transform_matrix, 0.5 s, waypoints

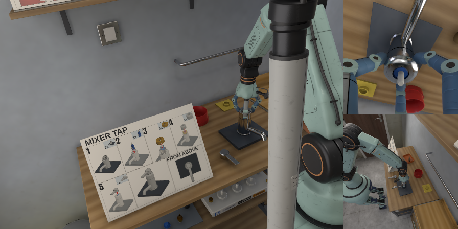R 446 -117 130, 1 0 -100, 16 99 0, 49, tips 0 -32 146, 27 16 146, -28 16 146. Base. Camera -293 495 777, 78 -28 -56, -41 -91 -11
matrix: -0.987 0.160 0.013 0.446 0.160 0.987 0.000 -0.117 -0.013 0.002 -1.000 0.130; gripper: 0.049; thumb: 0.000 -0.032 0.146; index: 0.027 0.016 0.146; middle: -0.028 0.016 0.146
base: 0.000 0.000 0.000

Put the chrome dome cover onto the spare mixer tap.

matrix: -0.350 0.937 0.010 0.446 0.937 0.350 -0.006 -0.118 -0.010 0.007 -1.000 0.129; gripper: 0.034; thumb: 0.000 -0.018 0.141; index: 0.009 0.006 0.139; middle: -0.010 0.005 0.138
